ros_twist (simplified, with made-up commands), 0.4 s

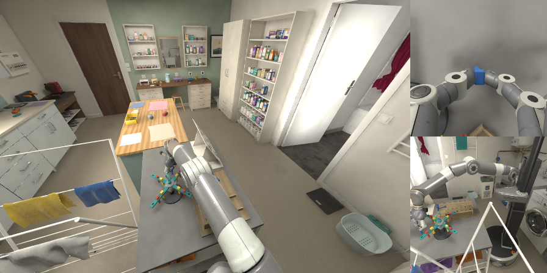R 684 523 932, 16 22 -96, 93 -35 7, 7, tips 0 -15 175, 30 110 169, 0 15 178, -30 111 168. Base. Camera 27 170 1737, 80 12 -58, 14 -99 0

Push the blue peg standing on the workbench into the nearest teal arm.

twist: {linear: {x: -0.011, y: 0.011, z: 0.070}, angular: {x: 0.00, y: 0.00, z: 0.00}}
gripper: {position: 0.000}
thumb: {thumb_x: 0.000, thumb_y: 0.000, thumb_z: 0.000}
index: {index_x: 0.000, index_y: -0.005, index_z: 0.006}
middle: {middle_x: 0.000, middle_y: -0.003, middle_z: -0.001}
ring: {ring_x: 0.000, ring_y: -0.007, ring_z: 0.005}
cmd_vel: {linear: {x: 0.000, y: 0.000}, angular: {z: 0.000}}
